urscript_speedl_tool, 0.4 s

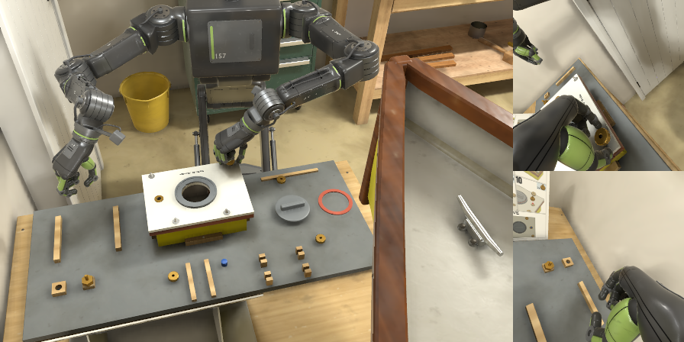R -426 907 851, 0 100 0, -69 0 -73, 10, tips 17 29 107, 17 65 108, 6 43 74, -10 40 66, -21 39 59. L -66 963 1023, 1 100 -1, 99 -1 11, 19, tips 16 -23 124, 16 -71 126, 6 -44 73, -10 -40 63, -22 -39 57. Base. Camera 1095, 1 70 71, 100 -1 0

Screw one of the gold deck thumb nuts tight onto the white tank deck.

speedl(in_tool([0.000, 0.000, 0.000, 0.00, 0.00, 0.00]), a=5) # right
rq_move(228) # right
set_thumb([0.000, 0.000, 0.000]) # right
set_index([0.000, 0.000, 0.000]) # right
set_middle([0.000, 0.000, 0.000]) # right
set_ring([0.000, 0.000, 0.000]) # right
set_little([0.000, 0.000, 0.000]) # right
speedl(in_tool([0.002, 0.001, 0.000, 0.00, 0.01, -1.22]), a=5) # left
rq_move(205) # left
set_thumb([0.000, 0.000, 0.000]) # left
set_index([-0.002, 0.002, 0.000]) # left
set_middle([0.001, 0.001, 0.003]) # left
set_ring([0.000, 0.001, 0.006]) # left
set_little([0.000, 0.000, 0.000]) # left
set_base([0.000, 0.000, 0.000])
